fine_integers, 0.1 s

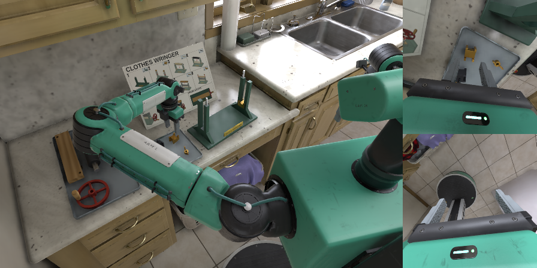R 364 -251 279, 0 0 -100, 0 -100 0, 110. L 621 353 89, 0 0 -100, -77 -64 1, 44. Base. Camera -145 378 856, 67 -13 -73, -20 -98 0
36378,-25121,27912,31407,-13,-36,11000,62138,35350,8871,28363,-13383,-22,4416,0,0,0

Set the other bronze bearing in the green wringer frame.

36363,-25100,27922,31408,-13,-20,11000,62186,35357,8171,28364,-13379,-20,4416,4,-2,1
